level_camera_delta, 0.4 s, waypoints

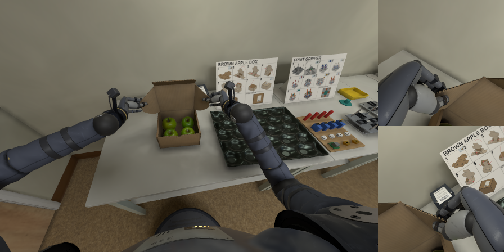R 84 386 500, -76 46 47, 52 0 85, 0, tips 16 37 125, 21 51 126, 5 52 124, -13 54 121, -28 50 110. L -214 386 466, 63 46 62, 70 0 -71, 0, tips 15 -38 124, 21 -52 126, 4 -53 125, -12 -55 122, -27 -49 109. Camera 609, 0 77 64, 100 0 0

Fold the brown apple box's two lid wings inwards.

R454507460500524501513t500493499i500510500m500507500r500506500l500510501 L554506471501476500511t500506500i500493499m499493500r500494500l499491500
